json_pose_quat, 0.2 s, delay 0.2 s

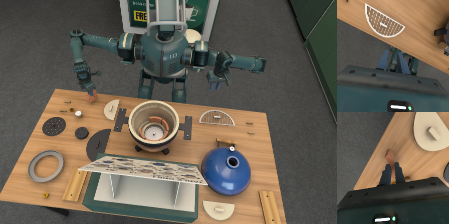R 266 -419 844, 1 0 -100, 66 75 1, 12. L 257 303 1001, 1 0 -100, 25 -97 1, 24. Base. Camera 1034 78 1879, -56 -1 -83, -10 99 5
{"right": {"position": [0.266, -0.419, 0.844], "rotation": [0.006, 0.352, 0.936, 0.004], "gripper": 0.012}, "left": {"position": [0.257, 0.303, 1.001], "rotation": [0.003, 0.992, 0.128, 0.007], "gripper": 0.024}, "base": [0.000, 0.000, 0.000]}

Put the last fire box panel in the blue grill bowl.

{"right": {"position": [0.280, -0.390, 0.885], "rotation": [0.009, 0.223, 0.975, 0.004], "gripper": 0.000}, "left": {"position": [0.257, 0.303, 1.002]}}
